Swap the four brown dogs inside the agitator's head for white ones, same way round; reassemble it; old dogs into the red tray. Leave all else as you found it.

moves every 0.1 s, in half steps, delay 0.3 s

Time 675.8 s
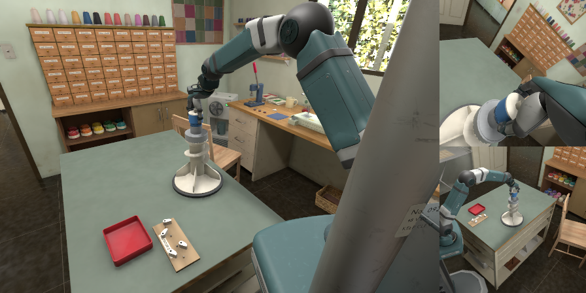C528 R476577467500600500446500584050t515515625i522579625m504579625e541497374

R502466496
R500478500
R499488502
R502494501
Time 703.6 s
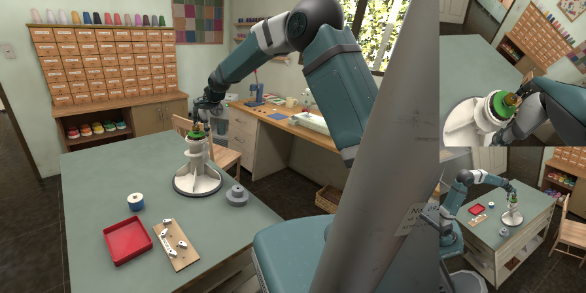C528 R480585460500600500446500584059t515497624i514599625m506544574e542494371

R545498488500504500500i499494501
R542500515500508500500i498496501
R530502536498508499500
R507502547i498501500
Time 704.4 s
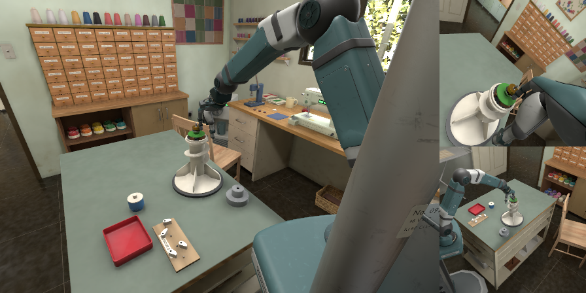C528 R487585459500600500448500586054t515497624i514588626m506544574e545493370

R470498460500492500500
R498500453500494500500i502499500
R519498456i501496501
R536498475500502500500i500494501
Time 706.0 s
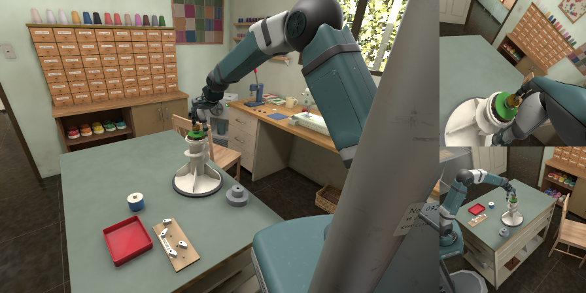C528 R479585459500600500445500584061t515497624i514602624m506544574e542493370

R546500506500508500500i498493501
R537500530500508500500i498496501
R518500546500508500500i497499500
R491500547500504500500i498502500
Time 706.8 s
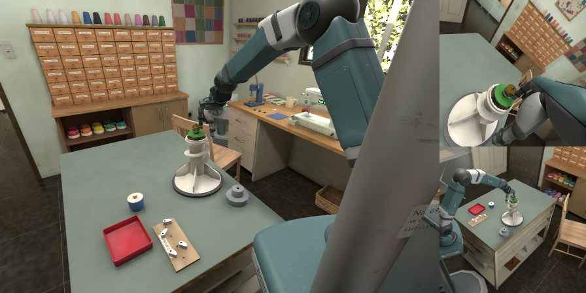C528 R486584460500600500448500586054t515497624i513589626m506544574e545493371

Ri501500500
hold
hold
hold
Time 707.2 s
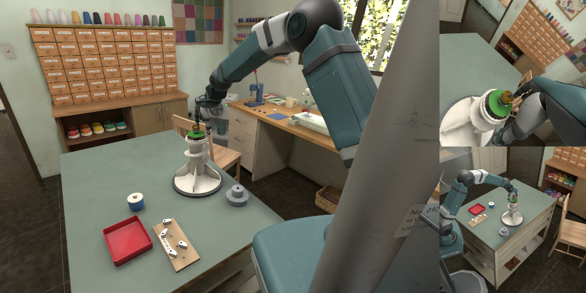C528 R484584464500600500448500586058t515497624i515597625m506544574e543495373

R502498501
hold
hold
R502500492
R499498484500498500500
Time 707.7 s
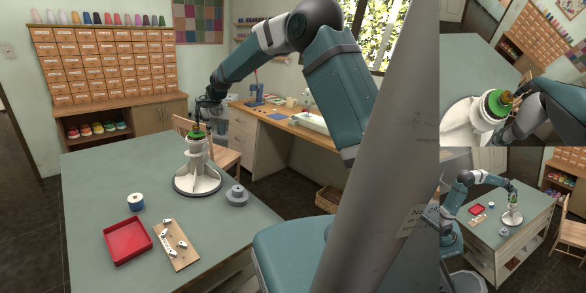C528 R484584464500600500448500586058t515497624i515596625m506544574e543495373

R483498481500496500500
R468500478500494500500
R471500469500492500500
R485500456i501496501
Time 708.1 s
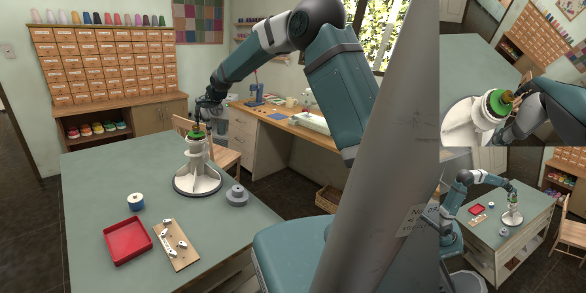C528 R483584462500600500447500585059t515497624i514598625m506544574e543494371

R510498451i501495501
R530500463i500494501
R545500488498504499500
R545500512498508499500i499498500
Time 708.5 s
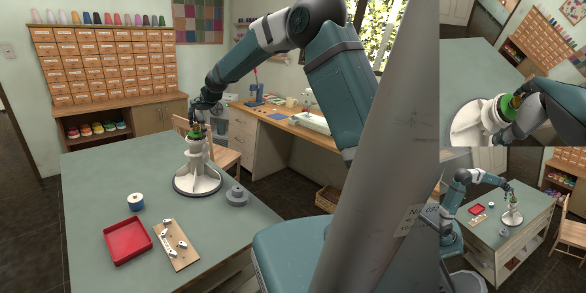C528 R480584455500600500444499583059t515497624i517598625m506544574e544492368

R529500531498508499500i499500500
R511500543500506500500i499502500
R489500543
R469502532500498500500i500504499
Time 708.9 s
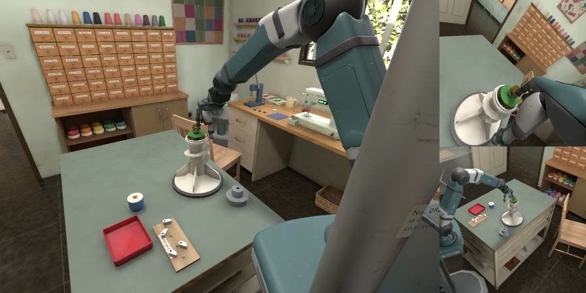C528 R487584455500600500447500585056t515497624i515592626m506544574e547490366

R457502511500494500500
R455500488500492500500
R471498467502492501500i502499500
R492498456502494501500
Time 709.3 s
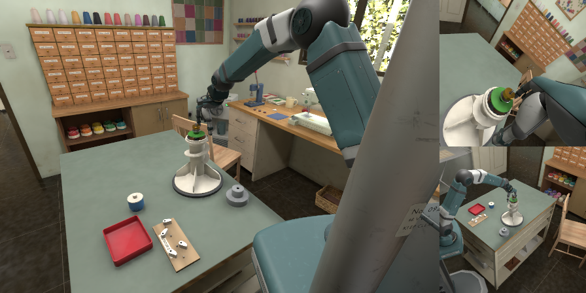C528 R483584462500600500447500585059t515497624i514598625m506544574e543494371

R514498456500498500500i501497501
R533500467i499495501
R544500490500506500500i499497501
R544500514500508500500i498498501
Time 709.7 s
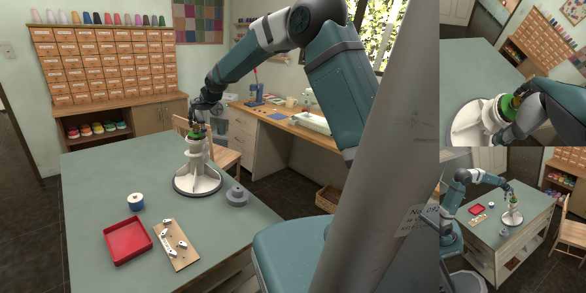C528 R480584454500600500444500583059t515497624i517598625m506544574e544492367

R529500533498508499500i498501500
R510500544498506499500
R487500542i499503499
R472502536500500500500
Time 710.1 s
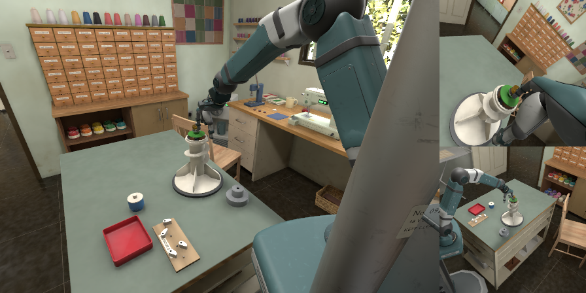C528 R487584455500600500447500585056t515497624i515593626m506544574e547490366

R475500526i501503499
R487500518
R497498512i501500500
hold
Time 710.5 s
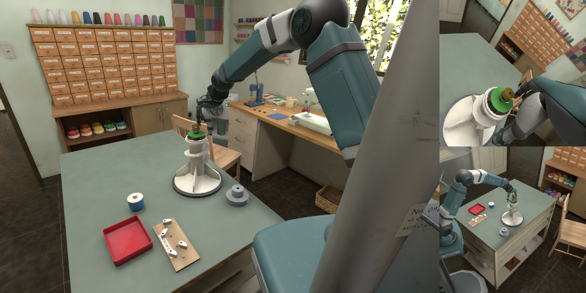C528 R484584463500600499448501586058t515497624i514596625m506544574e544494372

hold
hold
R497500507t500507500i500493500
R495500515t500513500i500487500
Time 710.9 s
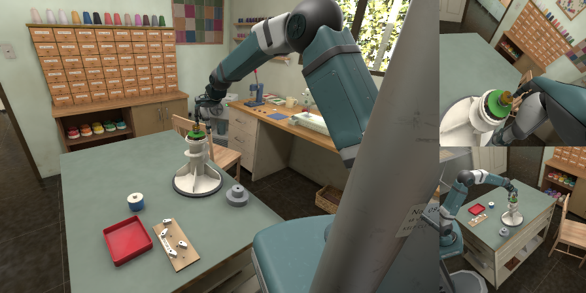C528 R483584464500600500448500586058t515497624i515596625m506544574e543495373

R491502515t500513500i500487500
R489500510t500512500i500487500
R489500504t500510500i500495500
R491498505t500503500i500495500
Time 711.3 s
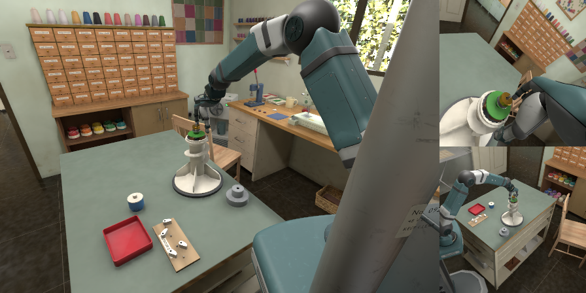C528 R482584467500600500448500586041t515508624i515584625m506544574e542496374

R491500505502498501500t500502500
R489500506t500498500i500499500
R488500503t500506499i500493499
R489500504t500502500i500499500
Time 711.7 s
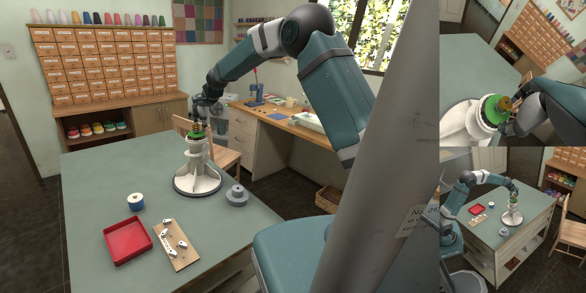C528 R480584468500600500448500585030t515515624i515577625m506544574e541498375

R490500502500498500500t500510499i501491499m500500499
R490500502t500499500i500502500m500500501
R492498498
R496500494t500496501
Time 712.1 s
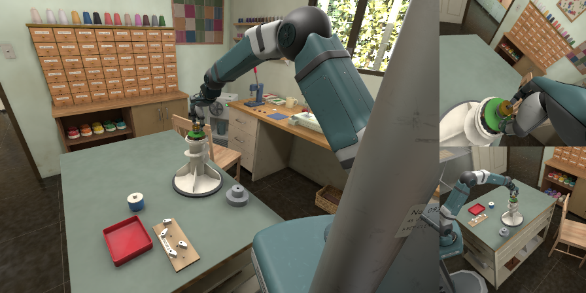C528 R478584468500600500447500585024t515519624i515573625m506544573e540499376

R498500495
hold
hold
hold
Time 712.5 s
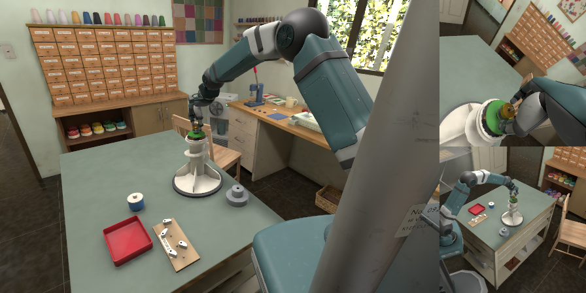C528 R477584468500600500446500584027t515518625i515575625m506544574e540499376

hold
Rt500507500i500496501
hold
Rt500507499i500496500
Rt500506500i500494500
Ri500494500
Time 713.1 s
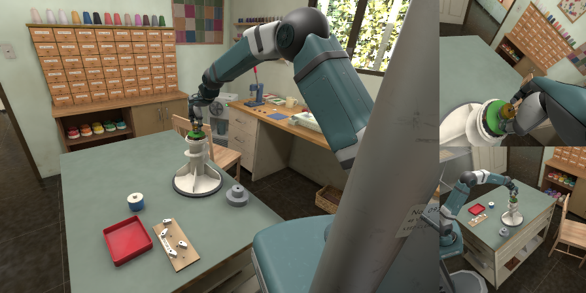C528 R477584468500600500446500584021t515522625i515573626m506544575e540499376

Rt500499500
Rt500503499i500497499
Rt500507498i500494498m500500497
Rt501510498i501493498
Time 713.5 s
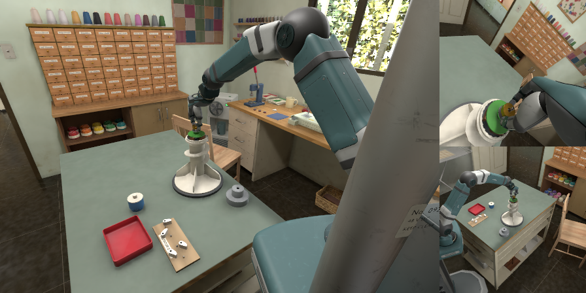C528 R477584468500600500446500584017t515525625i515569626m506544575e540499376

Ri501492498m500500497
Rm500500497
Rm500500497
Rm500500497
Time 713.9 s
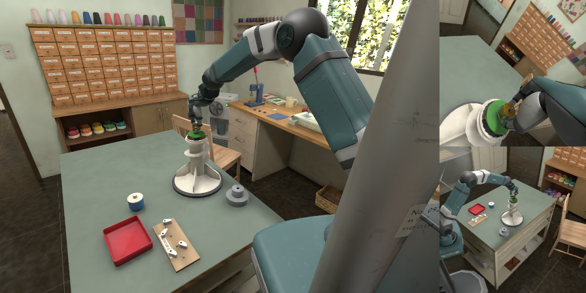C528 R477584468500600500446500584015t515526624i515568625m506544572e540499376

R500500500
R500494500m500500497
R500486500
R500472500
R500462500m500500497
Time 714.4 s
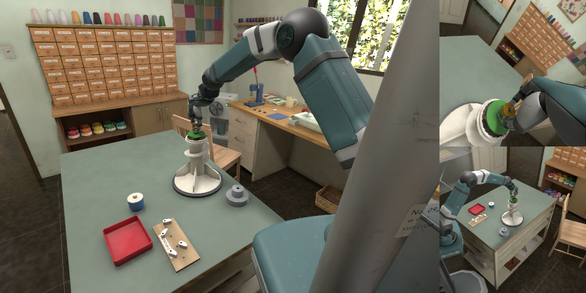C528 R477584468500600500446500584015t515526624i515568625m506544568e540499376

R500458500
R500462500
R498472499
R500486500
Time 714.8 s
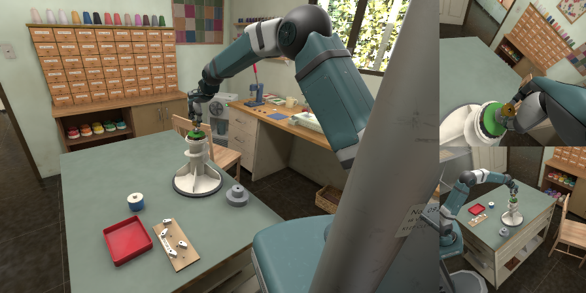C528 R476578468500600500446500584015t515526624i515568625m506544565e541497375

hold
hold
hold
hold
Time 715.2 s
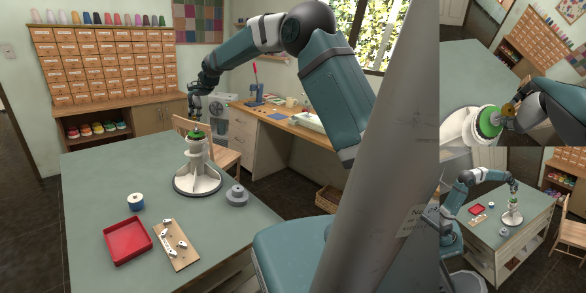C528 R476574468500600500446500584015t515526624i515568625m506544564e541497374

R491498491500498500500
R478500481498494499500
R457508464500490500500
R440522450500486500500
R431554444500484500500
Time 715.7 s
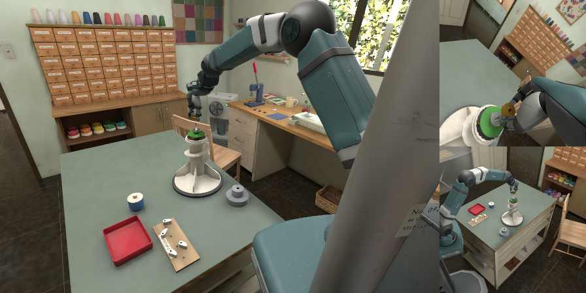C528 R475574466500600500445500584015t515526624i515568625m506544564e540497373

R431586444500484500500
R436610448500486500500
R440618450500488500500
R442620450500488500500
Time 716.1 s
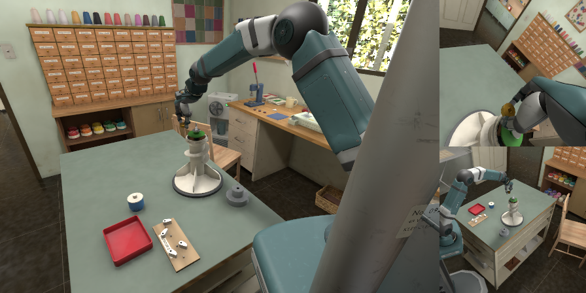C528 R462584456500600500437500577015t515526624i515568625m506544564e535499372

R441618450500488500500
R441618450500488500500
R443618451499488502500
R450620457501490503500
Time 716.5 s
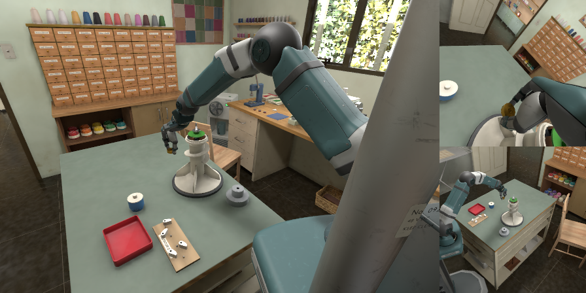C528 R450608446501600500430501571015t515526624i515568625m506544564e524508375

R458618463502490501500
R471608473
R483590485
R494566495499500502500
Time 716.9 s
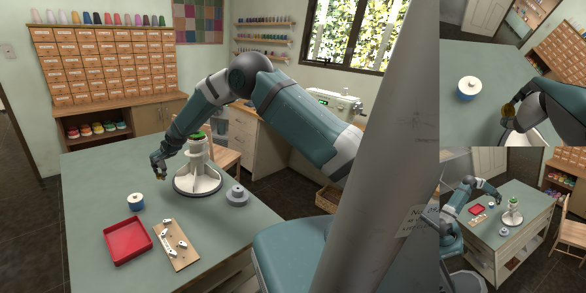C528 R440633437501600500425500566015t515526624i515568625m506544564e514522377

R499546497
R500532500
R498524499
R500514500
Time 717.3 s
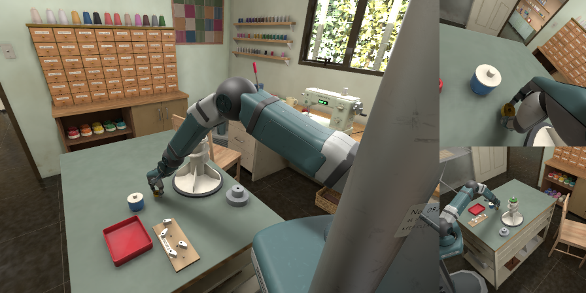C528 R437648436500600500424500565015t515526624i515568625m506544564e509533380

hold
hold
hold
Rt501507499i501495499m500501499
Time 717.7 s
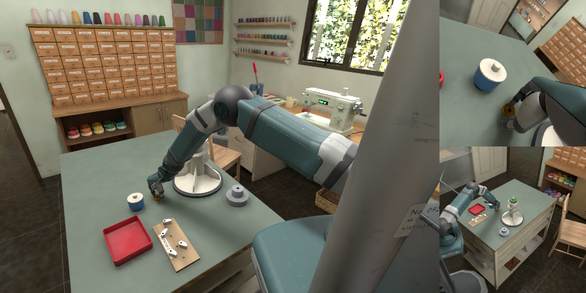C528 R437652435500600500424500565015t515526624i515568625m506544564e509536380

Rt500502500i500498500m500500499
Rt500499500i500501500m500499500
Rt500497500i500503500m500499501
Rt500495500i500505500
Rt500491500i500509500m500500505
Rt500493500i500507500m500500506
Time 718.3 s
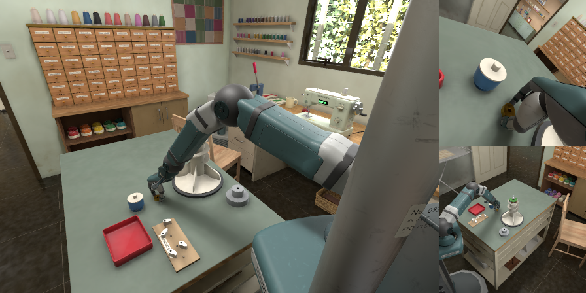C528 R437652435500600500424500565018t515524625i515569625m507544563e509536380

Ri500504500m500500506
Rm500500506
hold
R502498501m500500503
